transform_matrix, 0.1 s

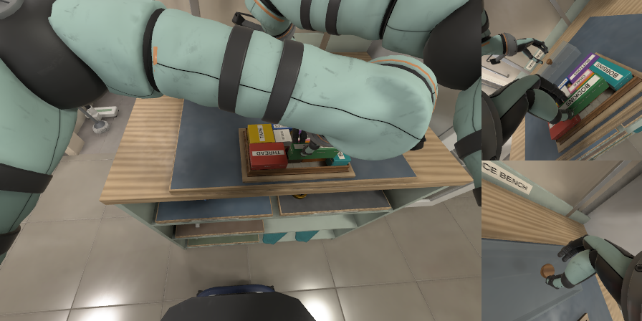R 722 -142 112, 0 1 -100, 70 -71 0, 42, tips 13 12 105, 17 67 105, 3 67 105. L 457 -145 114, -1 1 -100, -100 -3 1, 14, tips 13 -24 104, 17 -51 105, 4 -51 105. Base. Head -3 39. Camera 235 -6 404, 55 -4 -83, -5 -100 2
right matrix: 0.711 0.704 0.004 0.722 0.703 -0.711 0.006 -0.142 0.007 -0.001 -1.000 0.112; gripper: 0.042; thumb: 0.013 0.012 0.105; index: 0.017 0.067 0.105; middle: 0.003 0.067 0.105
left matrix: 0.031 -1.000 -0.005 0.457 -1.000 -0.031 0.006 -0.145 -0.006 0.005 -1.000 0.114; gripper: 0.014; thumb: 0.013 -0.024 0.104; index: 0.017 -0.051 0.105; middle: 0.004 -0.051 0.105
base: 0.000 0.000 0.000
head: -0.057 0.677

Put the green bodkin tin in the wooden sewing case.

right matrix: 0.711 0.704 0.005 0.723 0.704 -0.711 0.005 -0.142 0.007 0.000 -1.000 0.112; middle: 0.003 0.066 0.105
left matrix: 0.020 -1.000 0.001 0.457 -1.000 -0.020 -0.001 -0.148 0.001 -0.001 -1.000 0.108; gripper: 0.000; thumb: 0.014 -0.039 0.100; index: 0.017 -0.040 0.102; middle: 0.004 -0.046 0.103
